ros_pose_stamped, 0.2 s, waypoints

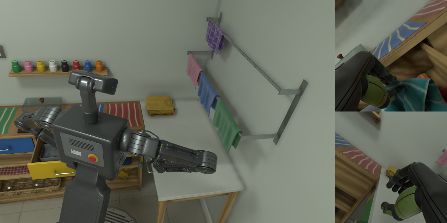R 317 -179 271, 53 33 -78, 66 42 63, 30, tips 15 25 124, 21 69 125, 4 69 125, -12 70 122, -28 71 109. L 324 321 136, 45 21 -87, -79 -36 -50, 1, tips 12 -29 124, 23 -43 123, 5 -47 126, -12 -48 122, -27 -56 108. Base. Camera -696 -493 1383, 78 17 -60, 29 -95 10
right_pose: {position: {x: 0.3166, y: -0.1786, z: 0.2713}, orientation: {x: 0.456, y: 0.826, z: 0.290, w: 0.160}}
right_gripper: {position: 0.0295}
right_thumb: {thumb_x: 0.0147, thumb_y: 0.0248, thumb_z: 0.1243}
right_index: {index_x: 0.0211, index_y: 0.0693, index_z: 0.1252}
right_middle: {middle_x: 0.0039, middle_y: 0.0693, middle_z: 0.1253}
right_ring: {ring_x: -0.0121, ring_y: 0.0695, ring_z: 0.1219}
right_little: {little_x: -0.0277, little_y: 0.0715, little_z: 0.1094}
left_pose: {position: {x: 0.3239, y: 0.3210, z: 0.1360}, orientation: {x: -0.814, y: 0.522, z: -0.138, w: 0.216}}
left_gripper: {position: 0.0006}
left_thumb: {thumb_x: 0.0124, thumb_y: -0.0294, thumb_z: 0.1236}
left_index: {index_x: 0.0229, index_y: -0.0433, index_z: 0.1232}
left_middle: {middle_x: 0.0046, middle_y: -0.0467, middle_z: 0.1255}
left_ring: {ring_x: -0.0123, ring_y: -0.0475, ring_z: 0.1222}
left_little: {little_x: -0.0275, little_y: -0.0562, little_z: 0.1085}
base: {forward: 0.0000, left: 0.0000, turn_left: 0.000}

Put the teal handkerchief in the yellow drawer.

right_pose: {position: {x: 0.3166, y: -0.1784, z: 0.2711}, orientation: {x: 0.456, y: 0.826, z: 0.290, w: 0.160}}
right_gripper: {position: 0.0298}
right_thumb: {thumb_x: 0.0149, thumb_y: 0.0251, thumb_z: 0.1244}
right_index: {index_x: 0.0211, index_y: 0.0687, index_z: 0.1252}
right_middle: {middle_x: 0.0039, middle_y: 0.0694, middle_z: 0.1253}
right_ring: {ring_x: -0.0121, ring_y: 0.0688, ring_z: 0.1219}
right_little: {little_x: -0.0278, little_y: 0.0713, little_z: 0.1094}
left_pose: {position: {x: 0.3392, y: 0.3289, z: 0.1232}, orientation: {x: -0.814, y: 0.523, z: -0.134, w: 0.213}}
left_gripper: {position: 0.0000}
left_thumb: {thumb_x: 0.0167, thumb_y: -0.0495, thumb_z: 0.1169}
left_index: {index_x: 0.0197, index_y: -0.0358, index_z: 0.1195}
left_middle: {middle_x: 0.0045, middle_y: -0.0408, middle_z: 0.1226}
left_ring: {ring_x: -0.0122, ring_y: -0.0472, ring_z: 0.1219}
left_little: {little_x: -0.0274, little_y: -0.0562, little_z: 0.1085}
base: {forward: -0.0001, left: 0.0000, turn_left: 0.000}
